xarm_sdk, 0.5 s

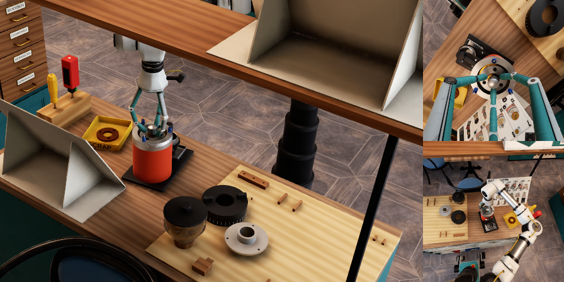R 541 -255 1015, 0 0 -100, 98 22 0, 34, tips 0 -23 200, 20 12 200, -20 11 199. Base. Camera 1653 625 1991, -70 -42 -58, -55 83 6
arm.set_servo_cartesian([541.2, -255.2, 1014.7, -180.0, -0.2, 102.8])
arm.set_gripper_position(164)
arm.move_thumb(0.0, -23.3, 199.6)
arm.move_index(20.2, 11.8, 199.8)
arm.move_middle(-20.2, 11.4, 199.1)
base.move(0.0, 0.0, 0.0)

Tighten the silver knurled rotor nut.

arm.set_servo_cartesian([540.9, -255.3, 1014.3, -180.3, 0.1, 103.4])
arm.set_gripper_position(116)
arm.move_thumb(0.0, -18.3, 199.6)
arm.move_index(15.2, 8.8, 199.8)
arm.move_middle(-16.2, 9.3, 200.1)
base.move(0.0, 0.1, 0.0)
